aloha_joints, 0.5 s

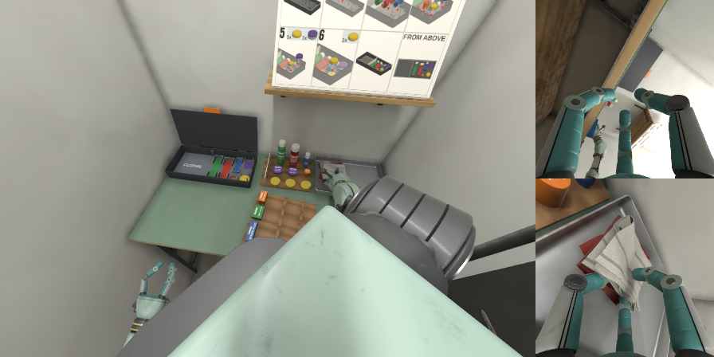R joints -8 5 57 97 23 -48 71, 273 -664 840, 47 -67 -57, -54 -73 41, 26, tips 0 -21 147, 18 10 146, -18 11 147. L joints 0 19 -22 64 -48 55 -91, 439 111 812, 66 -75 0, 66 58 49, 33, tips 0 25 147, 21 -12 147, -22 -12 147. Torso joints 511. Base. Head -42 52. Camera 79 -51 1538, 46 -41 -79, -67 -74 0
[-0.008, 0.330, -0.387, 1.112, -0.840, 0.965, -1.583, 0.24, 0.000, 0.025, 0.147, 0.021, -0.012, 0.147, -0.022, -0.012, 0.147, -0.139, 0.083, 0.996, 1.694, 0.399, -0.845, 1.247, 0.18, 0.000, -0.021, 0.147, 0.018, 0.010, 0.146, -0.018, 0.011, 0.147, 0.511, 0.000, 0.000, 0.000, -0.733, 0.908]

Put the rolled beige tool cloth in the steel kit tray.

[-0.008, 0.330, -0.388, 1.112, -0.840, 0.965, -1.583, 0.24, 0.000, 0.025, 0.147, 0.021, -0.012, 0.147, -0.022, -0.012, 0.147, -0.175, 0.062, 0.989, 1.785, 0.421, -0.930, 1.303, 0.18, 0.000, -0.021, 0.147, 0.018, 0.010, 0.146, -0.018, 0.011, 0.147, 0.511, 0.000, 0.000, 0.000, -0.732, 0.908]
